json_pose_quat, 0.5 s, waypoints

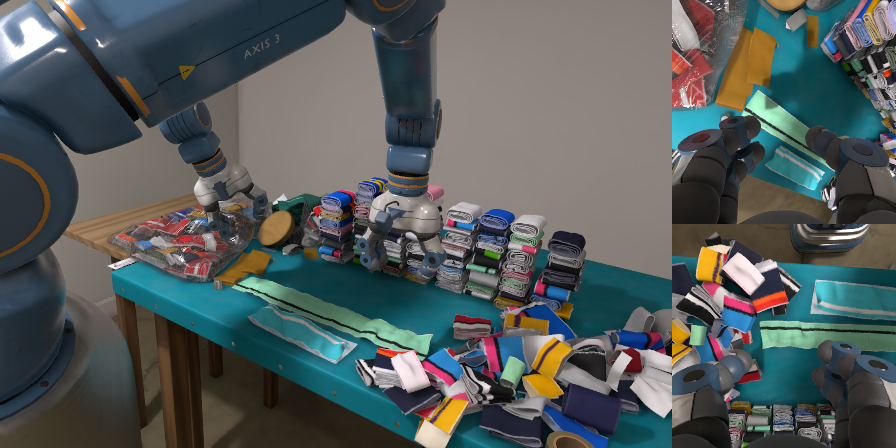R 548 -287 928, 1 -1 -100, 9 100 -1, 59, tips 0 -42 116, 15 40 117, -15 40 117. L 593 66 916, 41 -22 -88, 53 -73 43, 40, tips 0 32 116, 15 -31 117, -15 -30 118. Camera -112 -516 1231, 83 44 -33, 48 -88 5
{"right": {"position": [0.548, -0.287, 0.928], "rotation": [0.003, 0.043, 0.999, -0.004], "gripper": 0.059, "thumb": [0.000, -0.042, 0.116], "index": [0.015, 0.040, 0.117], "middle": [-0.015, 0.040, 0.117]}, "left": {"position": [0.593, 0.066, 0.916], "rotation": [0.179, 0.915, 0.324, 0.161], "gripper": 0.040, "thumb": [0.000, 0.032, 0.116], "index": [0.015, -0.031, 0.117], "middle": [-0.015, -0.030, 0.118]}}

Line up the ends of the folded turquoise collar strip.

{"right": {"position": [0.517, -0.259, 0.871], "rotation": [-0.003, 0.042, 0.996, -0.084], "gripper": 0.021, "thumb": [0.000, -0.023, 0.116], "index": [0.015, 0.023, 0.117], "middle": [-0.015, 0.022, 0.118]}, "left": {"rotation": [0.175, 0.917, 0.321, 0.160]}}
